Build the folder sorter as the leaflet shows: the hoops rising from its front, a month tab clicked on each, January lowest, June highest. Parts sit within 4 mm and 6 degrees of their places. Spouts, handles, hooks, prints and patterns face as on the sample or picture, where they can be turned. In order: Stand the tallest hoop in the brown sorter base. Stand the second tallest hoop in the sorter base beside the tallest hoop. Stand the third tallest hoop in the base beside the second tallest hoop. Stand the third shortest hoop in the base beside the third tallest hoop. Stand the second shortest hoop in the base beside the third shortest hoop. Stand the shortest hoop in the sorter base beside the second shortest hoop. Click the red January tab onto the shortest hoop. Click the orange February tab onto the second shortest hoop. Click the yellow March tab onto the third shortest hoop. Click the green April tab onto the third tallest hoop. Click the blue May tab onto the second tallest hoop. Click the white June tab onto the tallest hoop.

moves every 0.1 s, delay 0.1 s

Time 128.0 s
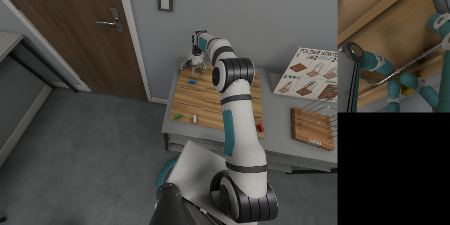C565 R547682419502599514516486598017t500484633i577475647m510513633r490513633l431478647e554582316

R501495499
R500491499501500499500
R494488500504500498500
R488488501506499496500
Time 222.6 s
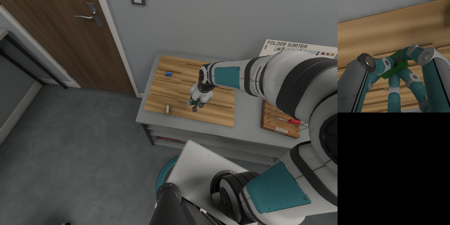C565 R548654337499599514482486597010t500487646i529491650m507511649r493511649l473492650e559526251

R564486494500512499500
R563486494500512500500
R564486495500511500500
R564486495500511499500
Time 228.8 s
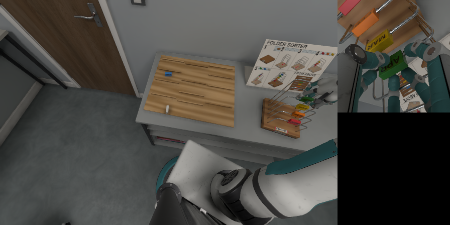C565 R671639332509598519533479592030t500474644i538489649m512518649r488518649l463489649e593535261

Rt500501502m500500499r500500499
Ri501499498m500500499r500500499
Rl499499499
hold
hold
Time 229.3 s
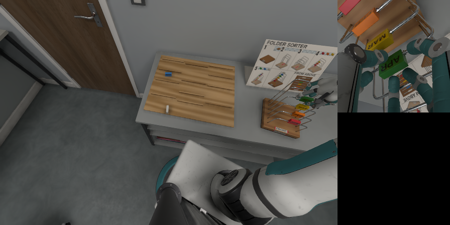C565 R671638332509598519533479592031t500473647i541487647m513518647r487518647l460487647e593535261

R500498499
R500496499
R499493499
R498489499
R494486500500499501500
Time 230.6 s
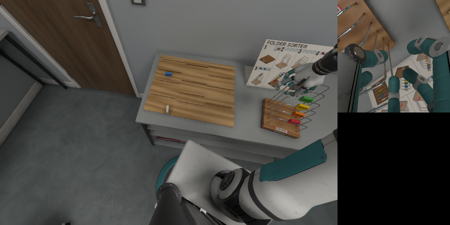C565 R639633345504599514526486596031t500473647i541487647m513518647r487518647l459487647e580531262

R442506526498494501500
R442506525499494500500
R442506525499493500500
R442505525499493501500
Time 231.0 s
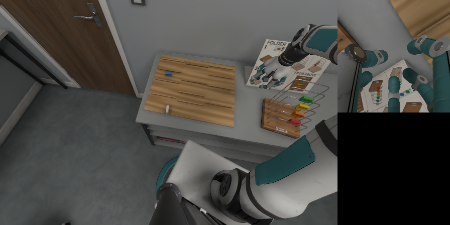C565 R613636356502599511517489598031t500473647i541487647m513518647r487518647l459487647e573531266

R443506525499494500500
R443508525499495500500
R444510525500495500500
R444513524501495500500
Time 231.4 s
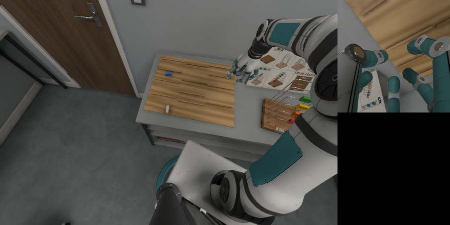C565 R588640368502600509508491599031t500473647i541487647m513518647r487518647l459487647e567534273

R444515524501495500500
R445516524501496500500
R445517524502497499500
R445517524503497500500
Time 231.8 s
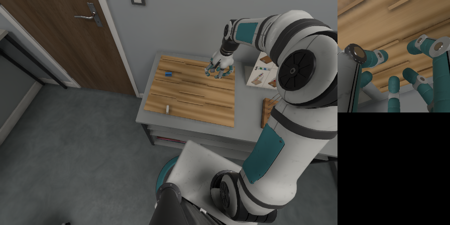C565 R563647379503599510501490600031t500473647i541487647m513518647r487518647l459487647e559539283

R444517523504497500500
R445517523504498500500
R445516524504498501500
R445517524505499502500
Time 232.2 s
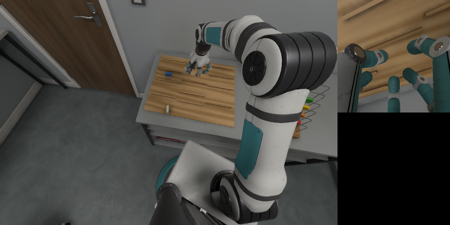C565 R539655390503599514498486599031t500473647i541487647m513518647r487518647l459487647e550547292

R445517523506499502500
R447517522506499502500
R451518521506500502500
R461518517505500502500
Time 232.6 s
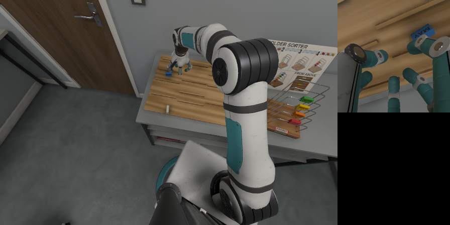C565 R515663401501598522497478598031t500473647i541487647m513518647r487518647l459487647e539558300

R472516512504500502500
R485512506
R495508501
R499503500
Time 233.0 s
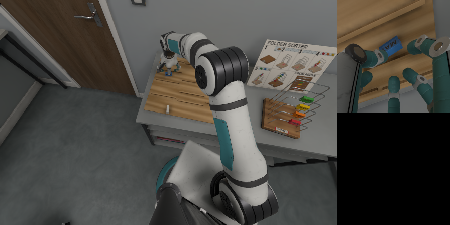C565 R504670405499597525497475597031t500473647i541487647m513518647r487518647l459487647e536564303

hold
hold
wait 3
R502498498
hold
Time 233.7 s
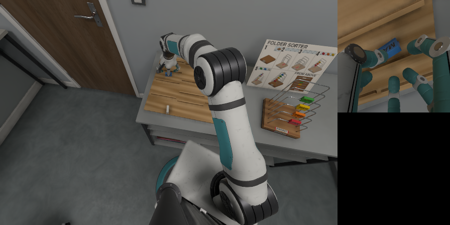C565 R504670406499597526497474597031t500473647i541487647m513518647r487518647l459487647e535564303

hold
hold
R501502499
R501506500
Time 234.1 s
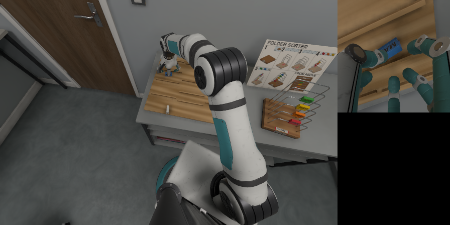C565 R504671406499597526497474597031t500473647i541487647m513518647r487518647l459487647e536564303

R501511501
R501515501501501500500
R501516500
R501513499
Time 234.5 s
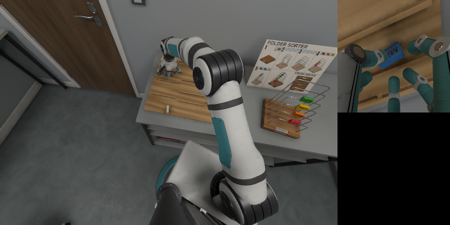C565 R504676407499596526498474596031t500473647i541487647m513518647r487518647l459487647e535567305

R501508499
R500504499
R500501499500500500500
R500499498
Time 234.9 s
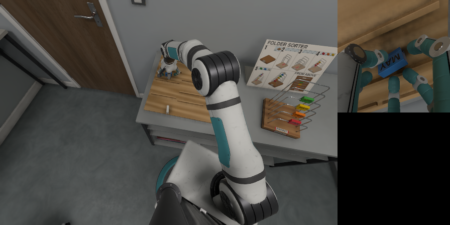C565 R504680407499596526498474596031t500473647i541487647m513518647r487518647l459487647e535569306

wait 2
Rt500510500i490503500m496493500r504493500l510503500
Rt500511501i493502502l507502502
Rt500512500i493502502m496493500r504493500l507502502
Rt500508499i493502502m495494499r505494499l507503501
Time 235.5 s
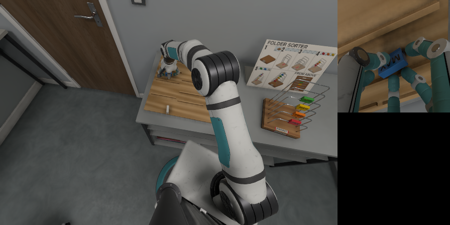C565 R504680407499596526498474596018t500482647i535489648m510513647r490513647l465489648e535569306

Rt500505499i492503501l508503501
Rt500507498i490503499m494493498r506493498l509503500
Rt500510497i489504498m495492498r506492497l510503499
Rt500512496i487504497m495491497r506491496l512504497
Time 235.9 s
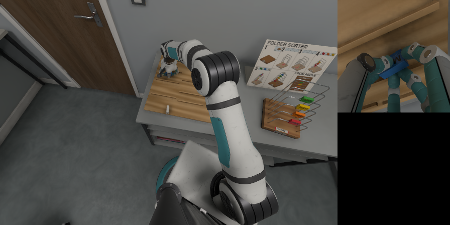C565 R504680407499596526498474596012t500485648i529491650m507511648r492511649l472491649e535569306

Rt500514494m493488494r507488493l513504496
Rt500515491m493487492r507486491
Rt500515489m495488493l512502496
hold
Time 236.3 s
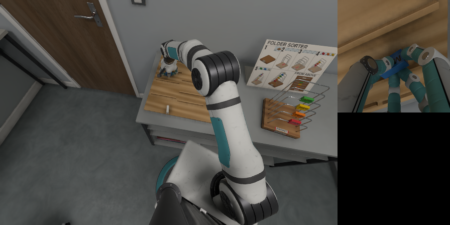C565 R504680407499597526498474596010t500487648i529492651m507511649r493511649l473492650e535569306

hold
R501496499
R501491499
R500481499
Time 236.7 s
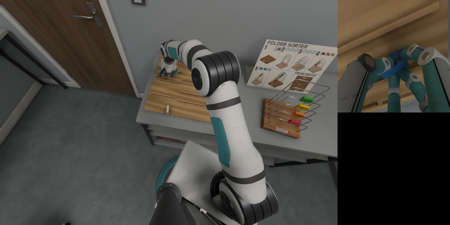C565 R505679407499597526498474597010t500487647i529492651m507511649r493511648l473492650e535568306

R500474499
R500476498
R500482499
R500491499
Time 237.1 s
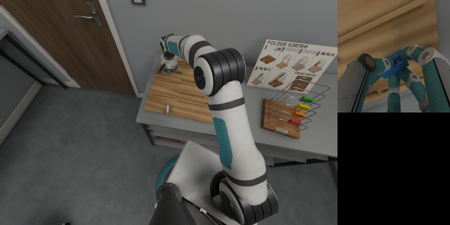C565 R505670406499596526498474596010t500487647i529492651m507511649r493511648l473492650e536564303

R500496499
hold
hold
R507497496499500500500
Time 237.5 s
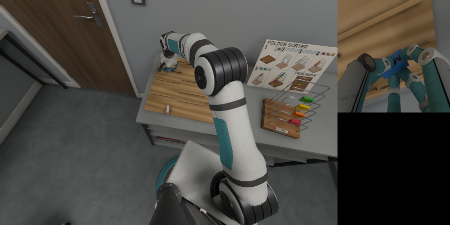C565 R504669407499596526498474596010t500487647i529492651m507511649r493511648l473492650e536564303

R515494493498500499500
R529490487497500499500
R541488482496500498500
R551484478495501498500
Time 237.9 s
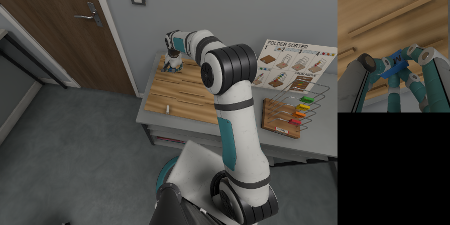C565 R516666402501598522498478598010t500487647i529492651m507511649r493511648l473492650e541558300

R556483475495501499500
R559482474495502499500
R560482474495502499500
R559483474495502499500
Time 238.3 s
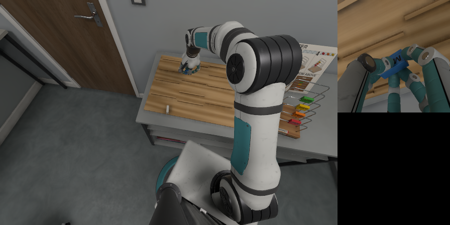C565 R541658391503599515500485599010t500487647i529492651m507511649r493511648l473492650e552547293

R559483474496503500500
R560482474497504500500
R560482474497504500500
R559483474498504501500
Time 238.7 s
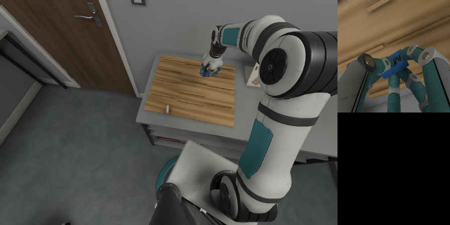C565 R567651380503599510505490599010t500487647i529492651m507511649r493511648l473492650e562540284

R559483474498504501500
R559482474499505500500
R559483474499505500500
R559483474500505500500
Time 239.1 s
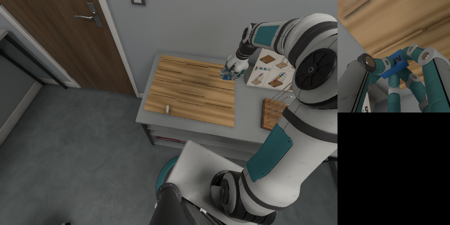C565 R593644369502600508512491599010t500487647i529492651m507511649r493511648l473492650e570535276

R560483474501506501500
R560482473501506500500
R559482473501505500500
R558483474502505500500
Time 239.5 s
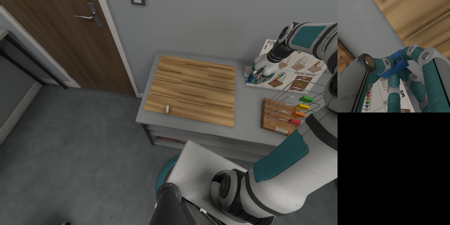C565 R619637358501599510520490597010t500487647i529492651m507511649r493511648l473492650e577533268

R559483474502506499500
R559483473502505499500
R559483473503505498500
R559483474503505498500
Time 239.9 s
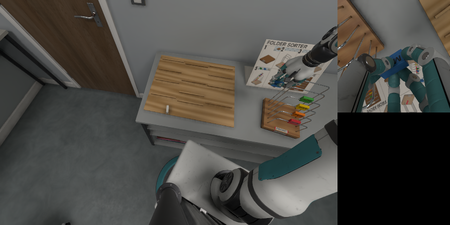C565 R645630347503599514528486595010t500487647i529492651m507511649r493511648l473492650e583532263

R558484475503504498500
R554487478503503497500
R547491484502503497500
R535499493501502498500
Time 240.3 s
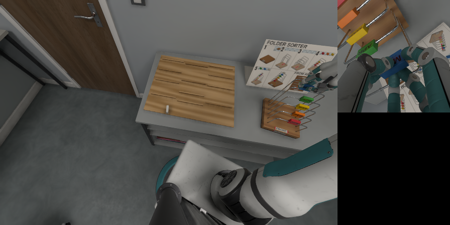C565 R668624338507598518532481593010t500487647i529492651m507511649r493511648l473492650e591535262

R523504501501501498500
R511506505
R504505505
hold
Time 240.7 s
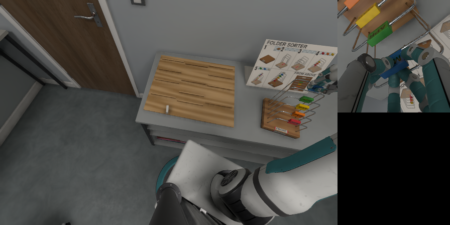C565 R675627340508598518532480592010t500487647i529492651m507511649r493511648l473492650e595537264

hold
hold
hold
R499500500
R498500500
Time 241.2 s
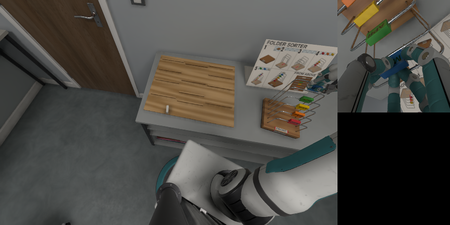C565 R675627340508598518532480592010t500487647i529492651m507511649r493511648l473492650e595538265

hold
hold
hold
R500501499502499501500
R500503499503499502500
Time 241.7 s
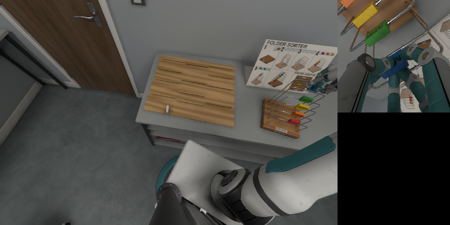C565 R674627340508598519532479592010t500487647i529492651m507511649r493511648l473492650e595538264

R500505499503499502500
R500506499502499501500
R499506499
R499505499
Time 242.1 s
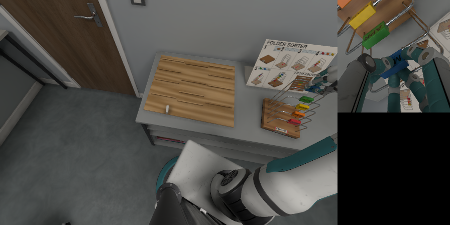C565 R675630341506597522531477592010t500487647i529492651m507511649r493511648l473492650e596538264

R500504499
R500504499
hold
hold
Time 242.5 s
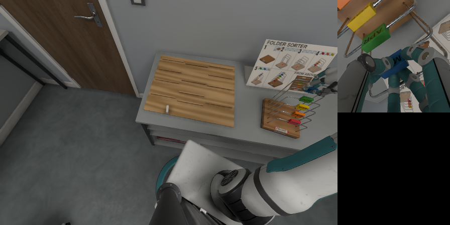C565 R675632341506597522531477592010t500487647i529492651m507511649r493511648l473492650e597538265

hold
R500499500
hold
R499498499501500500500
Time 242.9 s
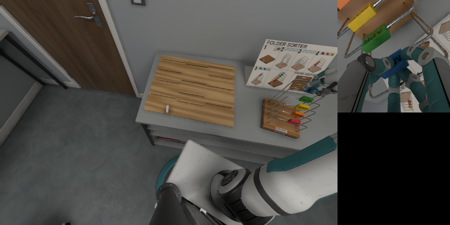C565 R675632341506597522531477592010t500487647i529492651m507511649r493511649l473492650e597539265

R498498496
R498498494
R499498494
R499499496
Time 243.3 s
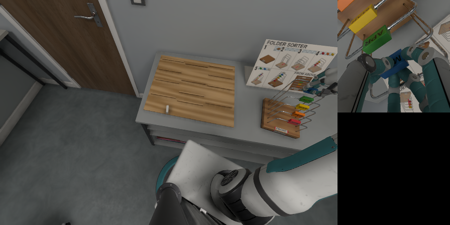C565 R674632339506597523531477592010t500487647i529492651m507511649r493511649l473492650e596538264

R499499497
hold
hold
hold
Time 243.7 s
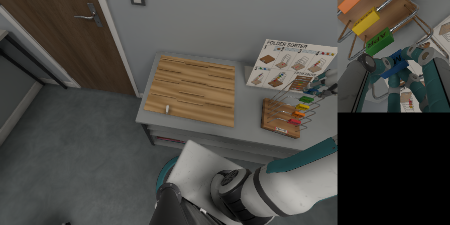C565 R674632339506597523531476592010t500487647i529492651m507511649r493511649l473492650e596537263

Rt500490498i511497500m505506500r495506500l491497500
Ri510497500l493498499
Rt500490498m505506500r495506500l493498499
Rt500487500i508497499m504506500r496506500l492497499
Rt500494501i504498498m502503499r498503499l492497499
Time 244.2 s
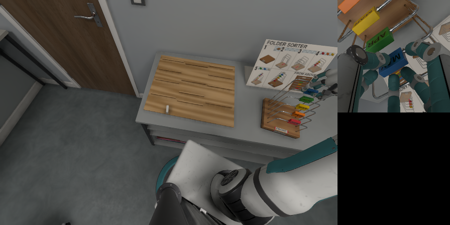C565 R674632339506597523531476592027t500475645i539489650m512517649r488516648l466489649e596537263

Rt500498502i503498498l493497499
Ri500499498m500500499l496499499
Rt500502501i500499498m500500499l498499499
hold
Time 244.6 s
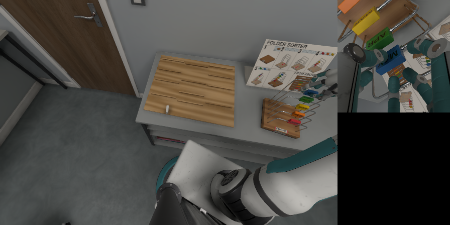C565 R674632339506597523531476592031t500473647i540487647m513518647r487518647l460487647e596537263

hold
R499499500501500500500
R500498500503500499500
R500498500505500498500
R500497500506500498500
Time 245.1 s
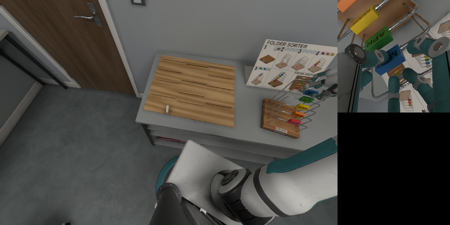C565 R674631339507596527531472591031t500473647i541487647m513518647r487518647l459487647e595537262

R500497500506500498500
R501497501506500498500
R500498501505500498500
R500498501504500498500
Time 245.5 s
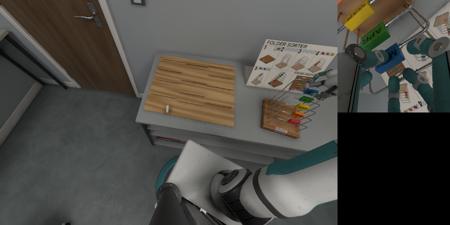C565 R674631340510593535530464588031t500473647i541487647m513518647r487518647l459487647e593535260

R500498500504500499500
R500498500503500499500
R501499500
R500499501
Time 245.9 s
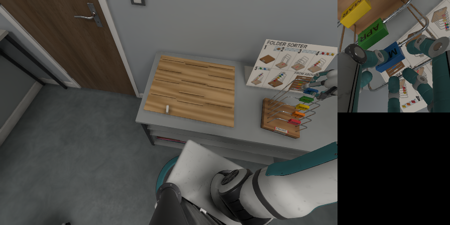C565 R675630341511592538529460587031t500473647i541487647m513518647r487518647l459487647e593534259

hold
R499499500
hold
hold
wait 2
